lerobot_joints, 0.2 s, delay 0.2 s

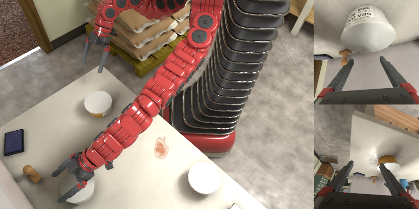R joints -10 12 -33 21 -36 -31 -34, 559 279 96, 31 54 -79, -86 50 1, 80. L joints 85 24 -14 4 26 -16 -45, 569 787 80, 70 36 -61, -45 89 0, 80. Torso joints 711. Camera 246 1049 936, 3 -57 -82, -100 -6 1
{"right_j1.pos": -9.5, "right_j2.pos": 12.2, "right_j3.pos": -32.7, "right_j4.pos": 20.9, "right_j5.pos": -35.9, "right_j6.pos": -31.2, "right_j7.pos": -34.4, "right_grip.pos": 100, "left_j1.pos": 84.6, "left_j2.pos": 24.4, "left_j3.pos": -13.9, "left_j4.pos": 3.6, "left_j5.pos": 26.0, "left_j6.pos": -15.6, "left_j7.pos": -44.7, "left_grip.pos": 100, "t1.pos": 710.6}

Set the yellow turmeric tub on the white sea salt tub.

{"right_j1.pos": -11.7, "right_j2.pos": 11.1, "right_j3.pos": -30.3, "right_j4.pos": 22.5, "right_j5.pos": -27.5, "right_j6.pos": -31.5, "right_j7.pos": -42.6, "right_grip.pos": 100, "left_j1.pos": 82.8, "left_j2.pos": 24.6, "left_j3.pos": -12.3, "left_j4.pos": 3.2, "left_j5.pos": 29.4, "left_j6.pos": -14.8, "left_j7.pos": -47.3, "left_grip.pos": 100, "t1.pos": 709.9}
